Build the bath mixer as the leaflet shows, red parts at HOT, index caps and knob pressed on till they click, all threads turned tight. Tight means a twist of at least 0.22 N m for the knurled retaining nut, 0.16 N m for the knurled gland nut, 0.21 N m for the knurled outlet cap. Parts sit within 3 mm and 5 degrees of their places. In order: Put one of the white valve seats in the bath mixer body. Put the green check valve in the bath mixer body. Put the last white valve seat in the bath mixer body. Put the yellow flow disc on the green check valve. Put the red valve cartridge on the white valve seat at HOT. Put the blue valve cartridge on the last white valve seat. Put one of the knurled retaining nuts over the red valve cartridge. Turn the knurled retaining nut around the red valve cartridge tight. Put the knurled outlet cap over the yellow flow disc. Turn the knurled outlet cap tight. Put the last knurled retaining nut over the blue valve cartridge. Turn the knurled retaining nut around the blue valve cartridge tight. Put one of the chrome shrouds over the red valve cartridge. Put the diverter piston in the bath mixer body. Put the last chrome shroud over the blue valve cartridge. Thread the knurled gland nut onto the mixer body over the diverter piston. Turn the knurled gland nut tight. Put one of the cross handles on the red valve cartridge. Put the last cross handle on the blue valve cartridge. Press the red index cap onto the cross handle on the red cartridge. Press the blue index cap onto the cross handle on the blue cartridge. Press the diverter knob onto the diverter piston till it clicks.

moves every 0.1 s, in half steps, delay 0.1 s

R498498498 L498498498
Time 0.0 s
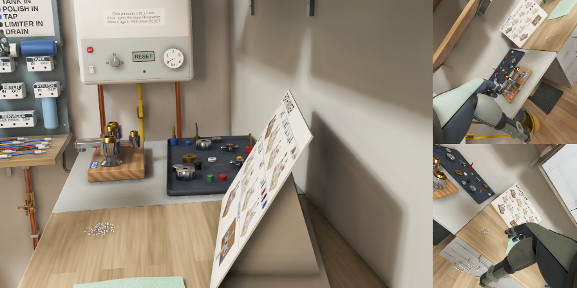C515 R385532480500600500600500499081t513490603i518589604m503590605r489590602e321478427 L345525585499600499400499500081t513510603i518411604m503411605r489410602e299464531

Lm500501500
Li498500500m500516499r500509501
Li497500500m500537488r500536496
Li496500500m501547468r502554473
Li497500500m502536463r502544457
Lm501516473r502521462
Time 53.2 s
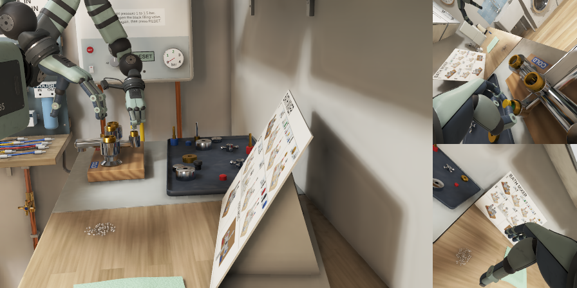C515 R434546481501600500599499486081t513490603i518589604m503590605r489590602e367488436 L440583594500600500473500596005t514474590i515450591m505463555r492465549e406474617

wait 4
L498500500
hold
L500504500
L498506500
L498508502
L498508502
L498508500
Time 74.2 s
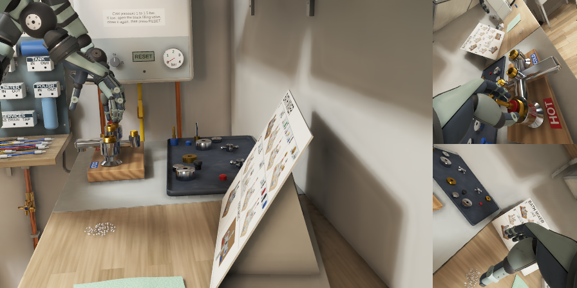C515 R438546501500600500599499515081t513490603i518589604m503590605r489590602e387488439 L421578614501600497434503575030t512482605i520440606m505439606r492466555e373474621

L532466522502508500500t500503500i500497500m500497500
L558478540502514500500
L578498554502518500500
L588514560502520500500
L590524560500520500500
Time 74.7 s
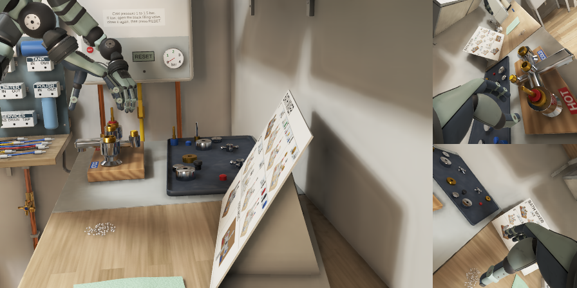C515 R438546501501600500599499515081t513490603i518589604m503590605r489590602e387488439 L433572622500600498441502581035t512484605i520437606m505437606r492466555e376477625

L588526558502520498500
L582524556502520498500
L580524552502520498500
L572524546502516498500e538630538
L564524542504512498500e536630518
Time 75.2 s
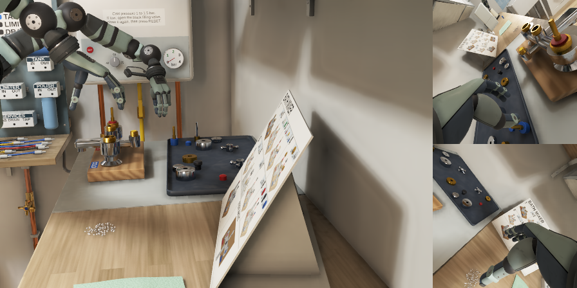C515 R438546501501600500599499515081t513490603i518589604m503590605r489590602e387488439 L457579638500600499458501591035t512485605i520437606m505436606r492466555e390505639

L544524534502508498500e530608500
L524526520500506498500e522578488
L510514506
L502504498
hold
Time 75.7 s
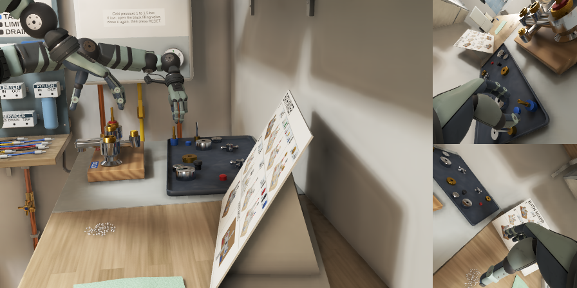C515 R438546501500600500599500515081t513490603i518589604m503590605r489590602e387488439 L468586646500600499465501594035t512485605i520437606m505436606r492466555e397529641

hold
hold
hold
hold
L496496496
hold
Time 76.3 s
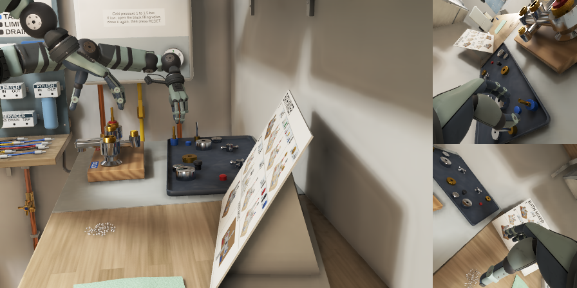C515 R438546501500600500599500515081t513490603i518589604m503590605r489590602e387488439 L468586646500600500465500594035t512485605i520437606m505436606r492466555e397529641

L494496496
hold
L496498498
hold
hold
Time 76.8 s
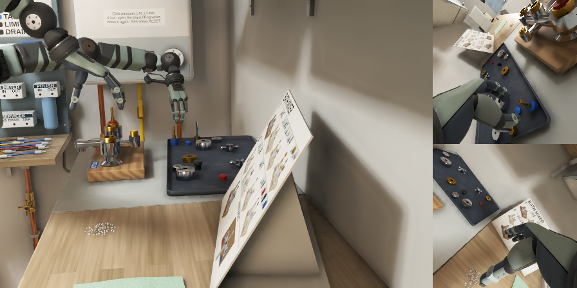C515 R438546501500600500599499515081t513490603i518589604m503590605r489590602e387488439 L468586646500600500465500594035t512485605i520437606m505436606r492466555e397528641

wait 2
L492518494
L486540490
L484554488
L486558488
L490552492500500502500
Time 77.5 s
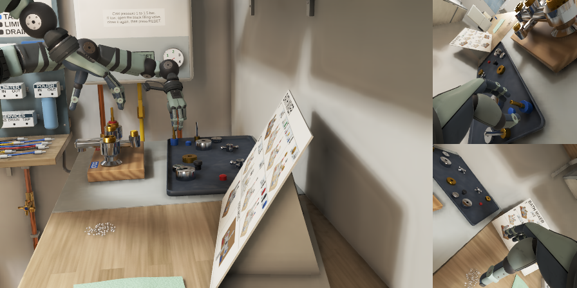C515 R438546501500600500599499515081t513490603i518589604m503590605r489590602e387488439 L466593644500600500465500594035t512485605i520437606m505436606r492466555e396530641

L492538494t501496500i500503500m500503500
L496520496t501493500i500506500m500506500
L496506498i500506500
Lt500495500i500506500m500506500
Lt500495500i500506500m500506500
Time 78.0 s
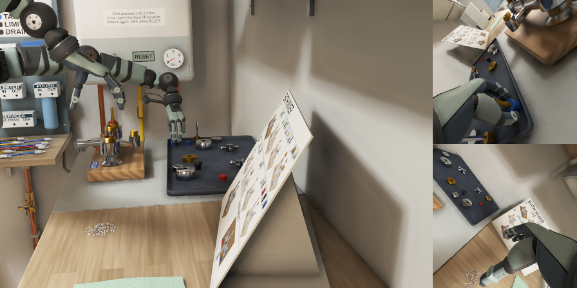C515 R438546501500600500599500515081t513490603i518589604m503590605r489590602e387488439 L465603643499600500465500594025t513479605i520442606m505441606r492466555e397535641

Lt500495500i500507500m500506500
Lt500498499i500502499m500502499
Lt500493498i499503498m500502498r500500499
Lt501488497i499504498m500504498r500500497
Lt501487496i499506498m500505498
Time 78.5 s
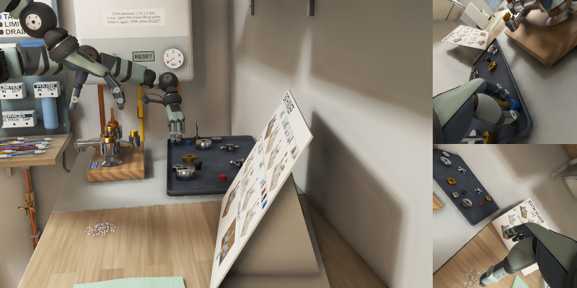C515 R438546501500600500599499515081t513490603i518589604m503590605r489590602e387488439 L465603644499600500465500594021t513478605i520445605m505445606r492466555e397534641

hold
Lm500506498r500500498
Li499507498r500500498
L496494496r500500498
L496476494
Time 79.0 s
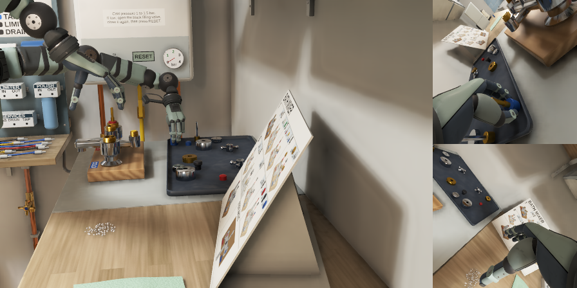C515 R438546501500600500599499515081t513490603i518589604m503590605r489590602e387488439 L465603644499600500465500594019t513477604i520445605m505445605r492466551e397534641

L492456486502498498500r500500498
L480440464502496498500
L466432442500492500500
L454436420500488500500r500499498
L446446404500486500500
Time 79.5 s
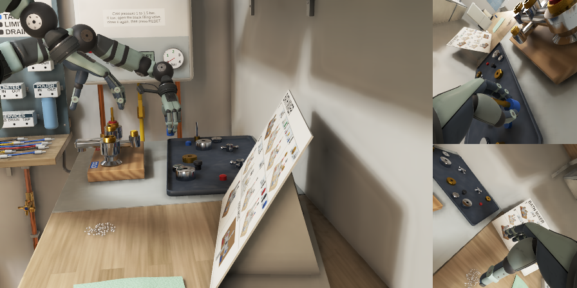C515 R438546501500600500599500515081t513490603i518589604m503590605r489590602e387488439 L462591636500600500462500593019t513477604i520445605m505445605r492466549e395514639

L442452396498484502500
L442456396498484502500
L442458396500486500500r500499499
L442460394500486500500
L442458394500486500500
